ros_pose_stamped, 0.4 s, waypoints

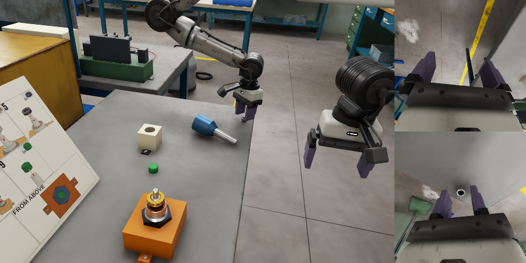R 38 -236 834, 0 0 -100, -71 -71 0, 42. L 447 -35 968, 0 0 -100, 0 -100 0, 94. Camera 960 -215 1319, -83 -17 -53, -23 97 4
right_pose: {position: {x: 0.0382, y: -0.2357, z: 0.8342}, orientation: {x: -0.924, y: 0.381, z: -0.002, w: 0.001}}
right_gripper: {position: 0.0416}
left_pose: {position: {x: 0.4474, y: -0.0349, z: 0.9681}, orientation: {x: 1.000, y: 0.000, z: 0.000, w: 0.000}}
left_gripper: {position: 0.0940}

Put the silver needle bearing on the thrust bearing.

right_pose: {position: {x: 0.0365, y: -0.2354, z: 0.8139}, orientation: {x: -0.924, y: 0.383, z: -0.006, w: 0.000}}
right_gripper: {position: 0.0034}
